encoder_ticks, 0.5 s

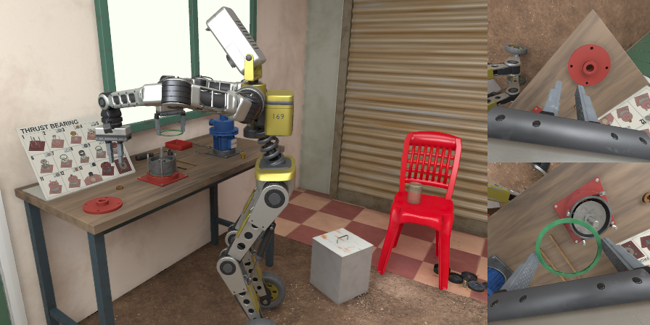R joints 92 21 -82 100 -86 99 -54, 407 -38 205, 0 -1 -100, 73 69 0, 107. L joints 115 50 -122 83 -73 80 -63, 500 330 182, 0 0 -100, 100 1 0, 24. Torso joints 403. Base. Camera -91 1579 591, 10 -95 -31, -99 -11 0
3098,2292,1115,3188,1065,3171,1431,107,3361,2621,655,2994,1223,2963,1333,24,403,0,0,2048

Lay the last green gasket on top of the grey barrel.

3058,2169,1077,3024,1008,3119,1367,104,3361,2622,655,2994,1223,2963,1333,24,403,0,0,2048
